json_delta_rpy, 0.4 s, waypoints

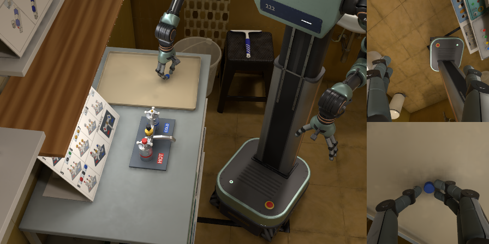R 198 -489 877, 0 0 -100, 99 -15 0, 22, tips 0 -20 146, 12 19 146, -12 19 147. L 242 248 971, -1 -2 -100, -7 -100 2, 126, tips 0 75 145, 12 -74 147, -12 -74 147. Base. Camera 1305 462 2244, -51 -40 -76, -61 79 -1

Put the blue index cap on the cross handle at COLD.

{"right": {"position": {"x": 0.0, "y": 0.3, "z": -6.7}, "rotation": {"roll": -0.1, "pitch": 0.0, "yaw": 0.0}, "grip": 0.18, "thumb": {"thumb_x": 0.0, "thumb_y": -0.4, "thumb_z": 0.2}, "index": {"index_x": 0.0, "index_y": 0.1, "index_z": -0.1}, "middle": {"middle_x": 0.0, "middle_y": 0.5, "middle_z": 0.2}}, "left": {"position": {"x": 0.2, "y": -0.1, "z": -0.1}, "rotation": {"roll": -0.1, "pitch": 0.0, "yaw": 0.0}}, "base": {"forward": -0.1, "left": 0.0, "turn_left": 0.0}}
